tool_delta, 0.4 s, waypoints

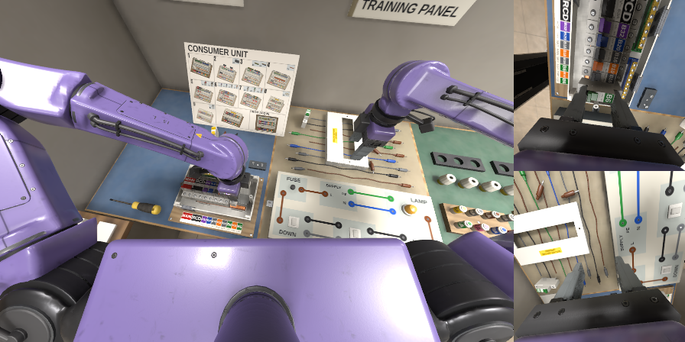R 297 429 290, 0 100 0, -19 0 -98, 57. L -63 510 181, 0 100 0, 19 0 98, 44. Base. Head 0 64. Camera 619, 0 90 44, 100 0 0

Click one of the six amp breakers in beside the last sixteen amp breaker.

R500501500 L502500509500500500490 B500500500
